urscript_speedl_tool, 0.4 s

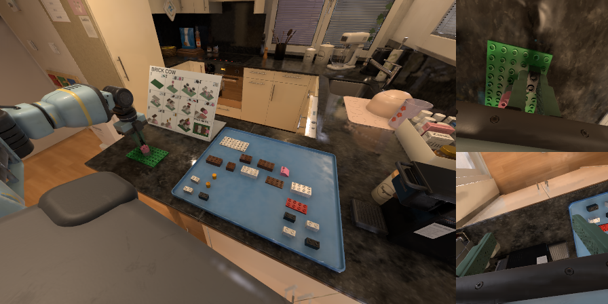R 353 218 -41, 0 100 0, -87 0 50, 110. L -394 434 532, -1 100 0, 41 0 91, 14. Base. Head 30 43. Camera 1386, 0 68 73, 100 0 0

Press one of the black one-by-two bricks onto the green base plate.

speedl(in_tool([0.000, 0.000, 0.000, 0.00, 0.00, 0.00]), a=5) # right
rq_move(0) # right
speedl(in_tool([-0.001, 0.002, 0.005, 0.00, 0.00, 0.00]), a=5) # left
rq_move(237) # left
set_base([0.000, 0.000, 0.000])
set_head([0.00, 0.00])
